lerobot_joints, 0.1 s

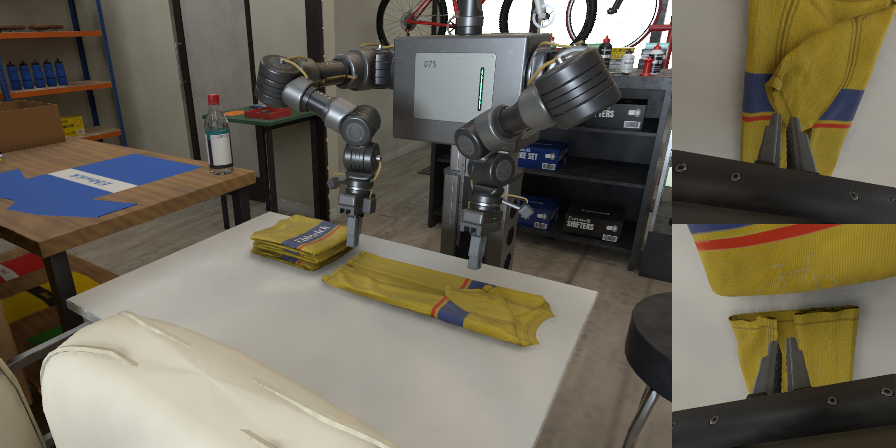R joints 92 10 -116 120 -70 -24 100, 430 -96 76, 22 2 -97, -96 -14 -22, 7. L joints 94 20 -125 138 -69 -33 113, 375 196 77, 23 1 -97, 97 -3 23, 8. Torso joints 727. Base. Camera 1306 569 560, -72 -59 -37, -62 78 -3
{"right_j1.pos": 91.6, "right_j2.pos": 10.3, "right_j3.pos": -115.5, "right_j4.pos": 120.2, "right_j5.pos": -70.1, "right_j6.pos": -23.6, "right_j7.pos": 100.1, "right_grip.pos": 7, "left_j1.pos": 94.3, "left_j2.pos": 19.7, "left_j3.pos": -125.3, "left_j4.pos": 137.8, "left_j5.pos": -69.2, "left_j6.pos": -33.4, "left_j7.pos": 113.2, "left_grip.pos": 7, "t1.pos": 726.9, "forward.pos": 0.0, "left.pos": 0.0, "turn_left.pos": 0.0}

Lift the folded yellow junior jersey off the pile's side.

{"right_j1.pos": 92.2, "right_j2.pos": 10.7, "right_j3.pos": -114.8, "right_j4.pos": 120.9, "right_j5.pos": -69.7, "right_j6.pos": -20.1, "right_j7.pos": 93.5, "right_grip.pos": 11, "left_j1.pos": 95.6, "left_j2.pos": 21.6, "left_j3.pos": -121.4, "left_j4.pos": 131.6, "left_j5.pos": -66.6, "left_j6.pos": -24.7, "left_j7.pos": 97.5, "left_grip.pos": 11, "t1.pos": 726.9, "forward.pos": 0.0, "left.pos": 0.0, "turn_left.pos": 0.0}
